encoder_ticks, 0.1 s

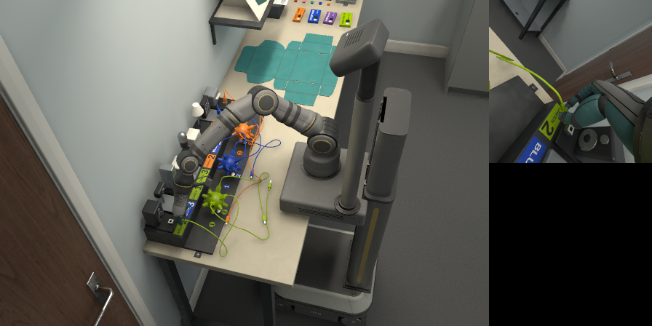R joints -5 46 43 81 -4 34 -58, 471 370 118, 14 0 -99, 2 100 0, 2, tips 15 29 104, 15 49 106, 6 38 53. Torso joints 573. Base. Camera -69 1160 1491, 22 -60 -77, -96 -27 -7
1992,2571,2537,2970,2002,2438,1385,2,15,29,104,15,49,106,6,38,53,573,0,0,2048

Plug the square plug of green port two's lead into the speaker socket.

1993,2574,2536,2973,2000,2433,1382,0,16,38,102,14,40,103,6,38,53,573,0,0,2048
